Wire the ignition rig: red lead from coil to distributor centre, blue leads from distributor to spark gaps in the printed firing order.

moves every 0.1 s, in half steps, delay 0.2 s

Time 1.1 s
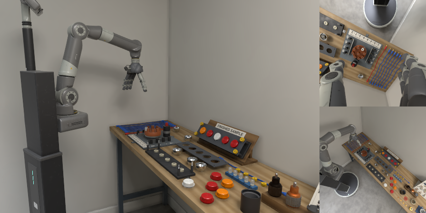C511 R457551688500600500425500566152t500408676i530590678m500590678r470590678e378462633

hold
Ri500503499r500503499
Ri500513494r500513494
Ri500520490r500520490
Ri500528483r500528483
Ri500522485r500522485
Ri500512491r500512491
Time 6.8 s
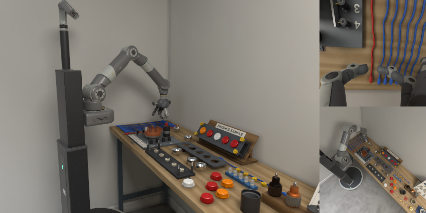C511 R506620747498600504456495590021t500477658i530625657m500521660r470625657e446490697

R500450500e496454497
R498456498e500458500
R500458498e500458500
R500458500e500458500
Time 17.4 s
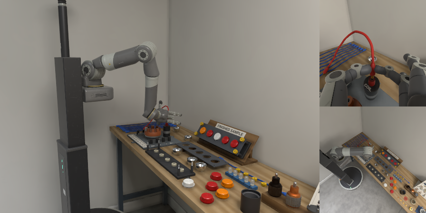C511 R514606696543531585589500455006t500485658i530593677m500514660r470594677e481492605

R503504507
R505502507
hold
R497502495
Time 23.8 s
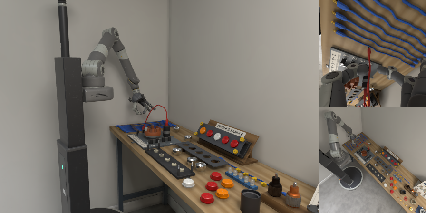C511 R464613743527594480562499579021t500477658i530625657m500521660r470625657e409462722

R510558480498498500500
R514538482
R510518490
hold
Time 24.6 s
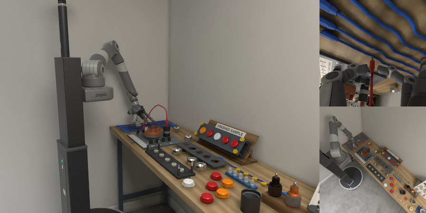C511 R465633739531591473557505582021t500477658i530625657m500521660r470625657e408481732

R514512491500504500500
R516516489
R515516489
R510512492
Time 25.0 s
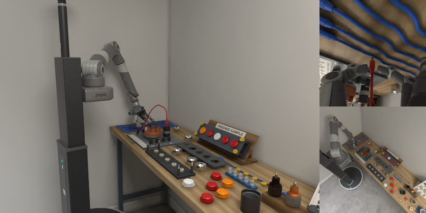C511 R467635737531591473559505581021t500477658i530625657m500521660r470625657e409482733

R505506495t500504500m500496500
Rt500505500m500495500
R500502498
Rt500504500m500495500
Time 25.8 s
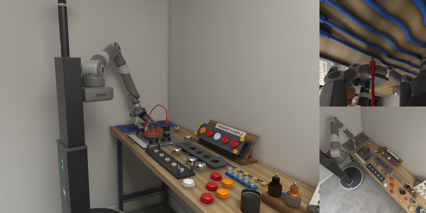C511 R469637736531591473559505581011t500481658i530624657m500516660r470625657e411485733

R500500500t500519489i500492506m500472482r500492506
Ri500492506r500492506
Rr500493505
Ri500492506m500471481
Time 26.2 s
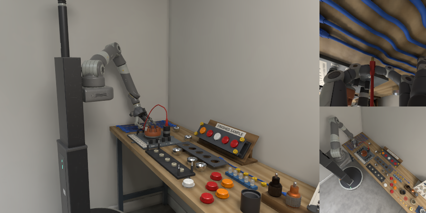C511 R469637736531591473559504581008t500482657i530619662m500514658r470613666e411485733

hold
R498496498
R498482498
R502464498500498502500t500519488i500492506m500470480r500502499
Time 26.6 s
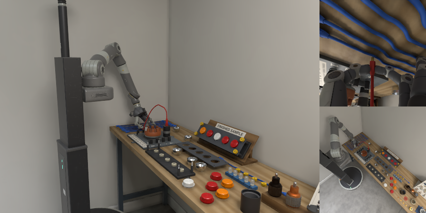C511 R469637736531591474559503581008t500483657i530617663m500514659r470606671e411484733

R512444500502494502500i500492505
R521432496502484502500i500492505
R535430480503468505500
R547436460505454507500i500494503
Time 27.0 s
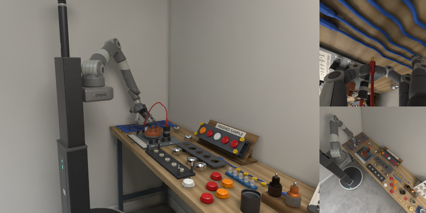C511 R469630736531592475557504582008t500482657i530609669m500514659r470607671e412477730

R553448439507446505500
R552460425507444504500i500496502
R546464422506444501500i500496502
R541466418505444497500
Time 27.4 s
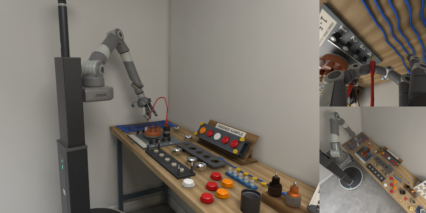C511 R479616728533594489527502596008t500483657i530601674m500514659r470608670e418461719

R535468415505444495500
R529466414505444493500i500497501
R524466411506444491500
R518470412506446489500
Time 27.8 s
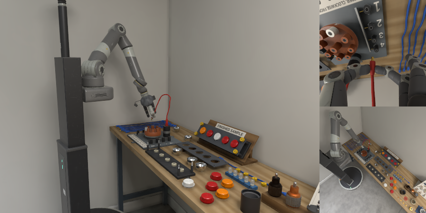C511 R489607708535593511477497597008t500483657i530597675m500514659r470608670e423454711

R511478416507448487500
R502492427507450485500
R493516445505458485500
R489534465504470489500
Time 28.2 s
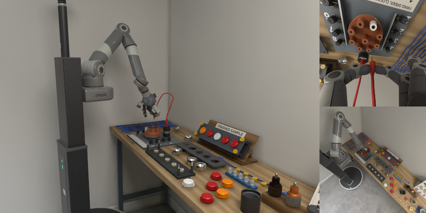C511 R492601691535590528443496582008t500483657i530595676m500514659r470608670e432454707

R489540485503484495500
R495534497
R498518500
R500504500
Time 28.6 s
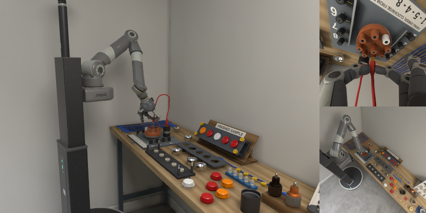C511 R490607683534586539425500566008t500482657i530595676m500514659r470608670e446466708

hold
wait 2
R496504499
R494510501
R496512501
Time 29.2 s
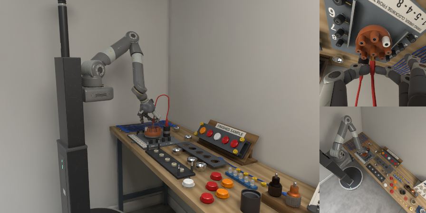C511 R490609683534586539425499567008t500482657i530595676m500514659r470608670e448468708

R500508500
R504506503
R503504505
R500504500
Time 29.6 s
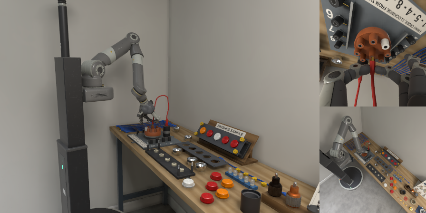C511 R489612683534586539425499567008t500482657i530595676m500514659r470608670e449470709

R497506495
R493506493
R492508490
R494510491
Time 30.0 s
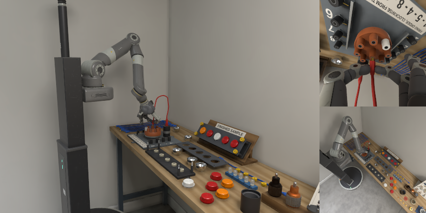C511 R489612683534586539425500566008t500483657i530595676m500514659r470608670e450471709

R495512493
R497514495e504520509
R498518498e504522511
R500520500498500500500e507520507
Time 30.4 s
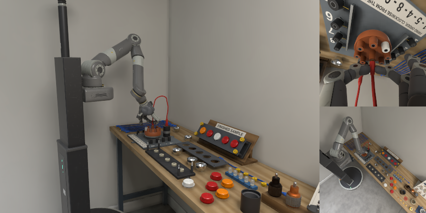C511 R488613682534585539425499566008t500483657i530595676m500514659r470608670e451472708

R500520500
R498520500
hold
hold
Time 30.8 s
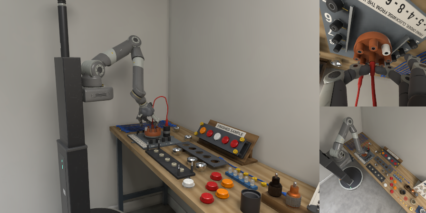C511 R488615682535585539425500566008t500483657i530595676m500514658r470608670e452475710

R500508500t500510495m500483492
R500500500t500501500m500499500
R500498500t500499500m500501500
R500496500t500497500m500502500
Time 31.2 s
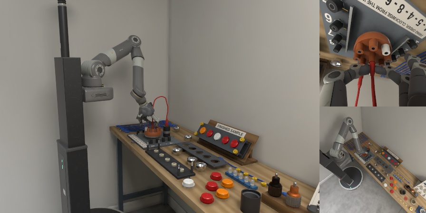C511 R488615682534586539425500566008t500482657i530595676m500514659r470608670e452474710

R500492500
R499486496t500500499m500499499
R489476485497504505500t500498499m500502499
R478470479494508511500t500499500
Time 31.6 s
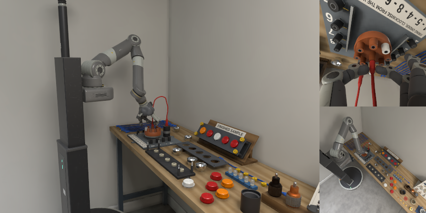C511 R488614682534586538425500566014t500479657i530595676m500516659r470608670e451473709

R470474488486512522500t500498500i500510495m500504500r500505496
R463482503480518531500t500499501i500519490m500503501r500508494e424442505
R461494523477520532500t500499501i500520488m500502502r500513490e425450508
R458506538478518530500t500499501i500515490r500511491e440464504
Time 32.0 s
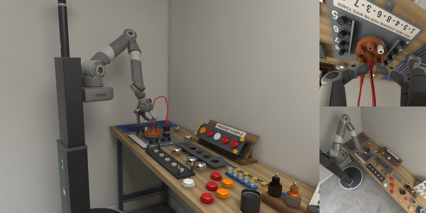C511 R482608679526592530431496572017t500478657i530600674m500519658r470610669e444464708

R456514546478516528500i500510491m500501501r500508493e457472500
R455518550481514525500i500510491r500505496e480476488
R455520554484512521500i500508493e498480481
R454520558488510518500i500509492e494496499
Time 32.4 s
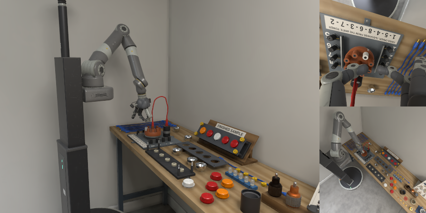C511 R472610687507599512442494581020t500477657i530618663m500520660r470622659e431455709

R445526571494506511500i500505496e475510522
R431532580i500504496e463516533
R422532582i500501499r500500499e456518536
R425532581i500501499e454518536
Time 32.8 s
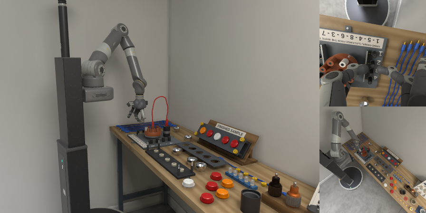C511 R460615701498600504448495585020t500477658i530624658m500521660r470624657e428454709

R429536580r500501499e456524534
R434540575e463530533
R449548559e476540536
R466556538e490550539
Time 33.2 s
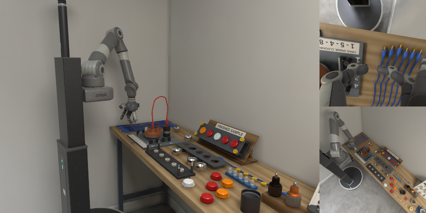C511 R444623719498600504448495585020t500477658i530625657m500521660r470625656e418459717

R486552518e498548532
R499540506e499540524
R500520500e497522514
R500506498
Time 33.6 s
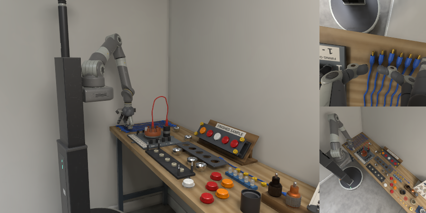C511 R438635726498600504448495585020t500477658i530625657m500521660r470625657e414469725

hold
hold
hold
R484492491500504500500
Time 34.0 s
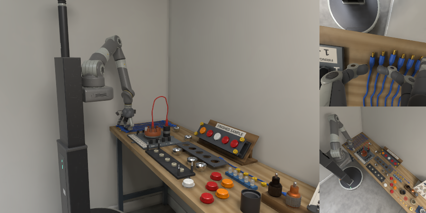C511 R437637726497600505448495585020t500477658i530625657m500521660r470625657e414472727

R467486483500508498500
R450490476503508496500
R442500472502508498500
R454508476500508498500
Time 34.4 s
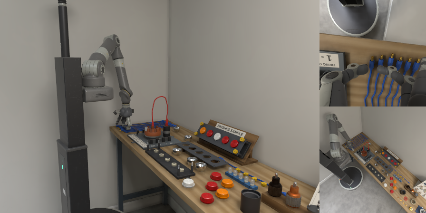C511 R433635724498600505451495587020t500477658i530625657m500521660r470625657e410470727

R469510484500506498500e447518512
R484508489e465514509
Re489506504
R500500500
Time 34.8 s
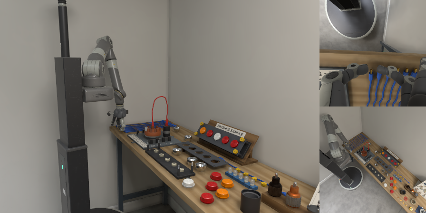C511 R423636719500600506456495589020t500477658i530625657m500521660r470625657e397473729

hold
hold
hold
R500516500498500502500
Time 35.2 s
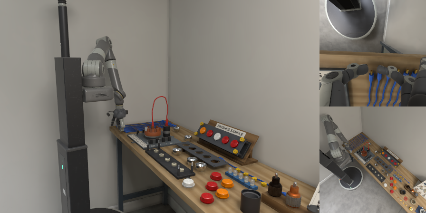C511 R423636719500600506455495589020t500477658i530625657m500521660r470625657e395474730

R498532502497502504500
R502530502
R507518504500500502500
R515508505
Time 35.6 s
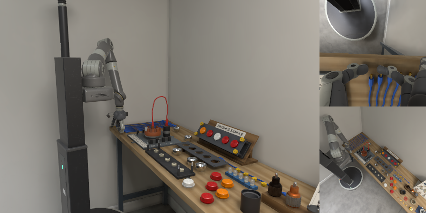C511 R423641719499600505456495590020t500477658i530625657m500521660r470625657e397477731

R524502511
R530502514
R530502514r500499501
R532500514
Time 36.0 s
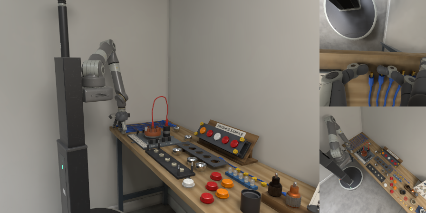C511 R427643721498600505456495590020t500477658i530625657m500521660r470626656e402479732

R534500515r500498502
R534500515
R531500516
R518506510r500500499
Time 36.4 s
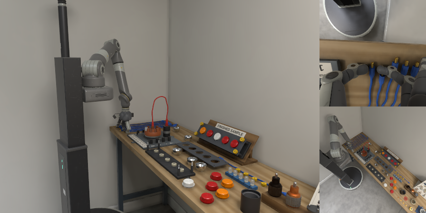C511 R434643724498600505456495590020t500477658i530625657m500521660r470625657e410478731

R505512503t500504500m500496500r500500499
Rm500495500r500501499e486514509
R498508500m500495500
Rt500503501m500495500
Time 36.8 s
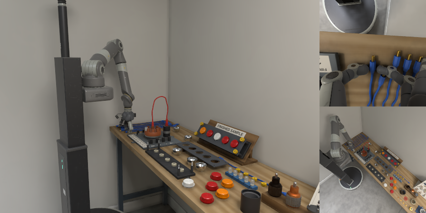C511 R437643726498600505456495590017t500479656i530626655m500519660r470624657e416478730

Rm500500501
Rt500501500i500497503m500495497r500498502
Rt500508496i500494506m500483490r500493506
Rt500515491i500493506m500472481r500493506
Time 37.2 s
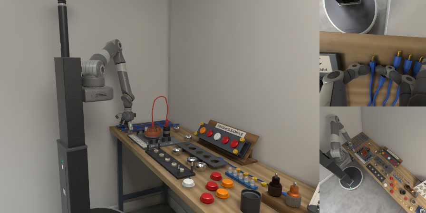C511 R438643725498600505456495590012t500481657i530627655m500516660r470625657e414479730

Rt500517490i500491508m500471480r500493506
R498504500t500518491m500472481r500492506
R498502498r500492506
Ri500490508m500472481r500492506
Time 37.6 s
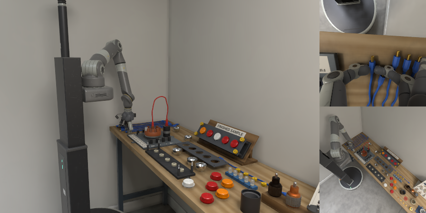C511 R437644726497600506456493590007t500482655i530624657m500512658r470621660e414479731

Rt500518490i500490508m500471480r500492506
R501502494
hold
Rr500492506
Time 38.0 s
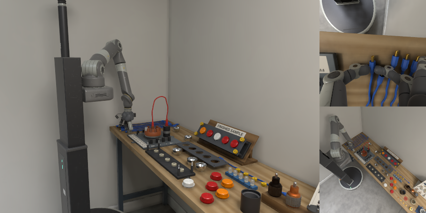C511 R437643727497600507456493589007t500482656i530621660m500513659r470618662e414479731

hold
hold
R501490494
R501472494496500497500
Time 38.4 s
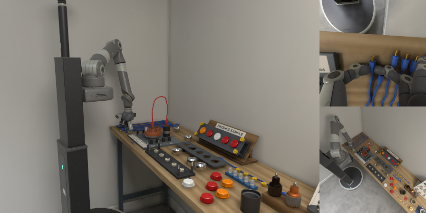C511 R437643727497600507456492589007t500482656i530620661m500513659r470616664e414479730

R503450496502490502500i500492506r500492505
R508432502509476508500i500492505r500492505
R519418506516464511500i500494504r500492505
R529410510522456514500r500492504
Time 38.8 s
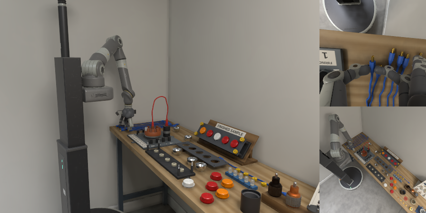C511 R437637726497600507453492588007t500482656i530613667m500513659r470609669e415472727

R536402515526454515500i500496502
R541396518526454513500
R545392519526458511500r500496502e514446438
R547394522527464509500i500496502r500496502
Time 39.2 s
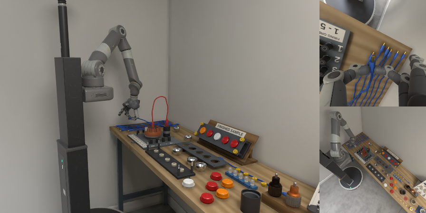C511 R444614730481596521428472563007t500482656i530605672m500513659r470599674e424456713

R549396520525466507500
R558398518527466505500i500496502
R570408506529466506500
R585420492531466506500i500497501
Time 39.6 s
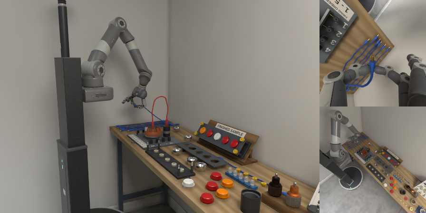C511 R454590734469589532415458533007t500482656i530600674m500513659r470595676e427445699

R598436481532468504500
R604450470532470502500i500497501
R605456464532472502500
R607458462533472500500
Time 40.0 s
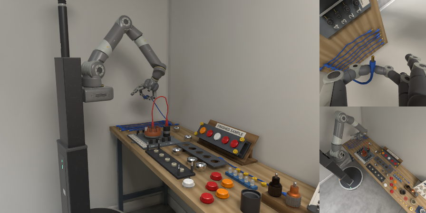C511 R471575733458581541412452505007t500482656i530597675m500513659r470595676e437444690

R607460462535474499500
R607462462537476499500
R607462462537476499500
R606462460537478497500
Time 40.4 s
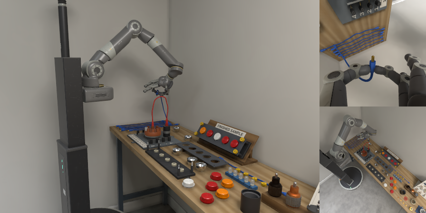C511 R497564724447568550415456471007t500482656i530596676m500513659r470595676e455452682

R601470453539480498500
R593480443544478496500
R574504423546480495500
R552526404544482494500
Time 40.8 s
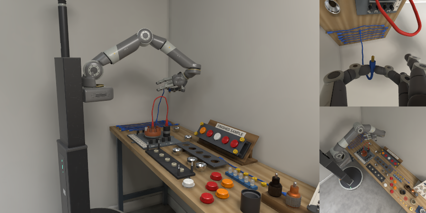C511 R517557716440557556421466449007t500482656i530596676m500513659r470595676e474466668

R531542396540486496500
R517552395533490496500
R504558397525492499500
R495564403516494499500
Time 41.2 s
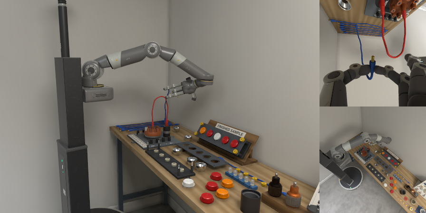C511 R530562693433539563429491430007t500482656i530596676m500513659r470595676e488487648

R469572433511498498500
R441580468
R422580501
R416578520500498500500
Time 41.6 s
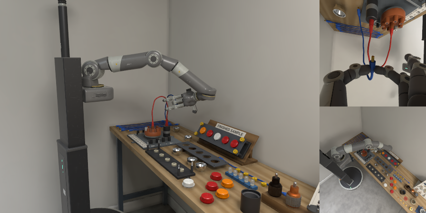C511 R526577675431532565431501427007t500482656i530596676m500513659r470595676e491500636

R417578526
R419576527
R430572525e498516561
R443566521
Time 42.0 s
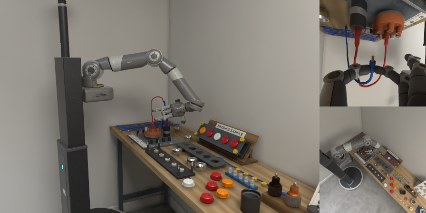C511 R507595679431531565432501427007t500482656i530596676m500513659r470595676e491499647

R464556517
R481544513
R493526505
hold
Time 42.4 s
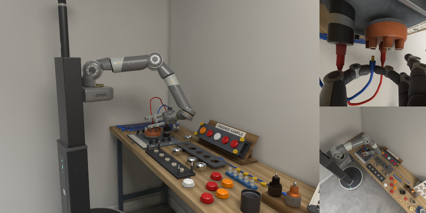C511 R496609683431532565432501427007t500482656i530596676m500513659r470595676e491505656

hold
hold
hold
hold
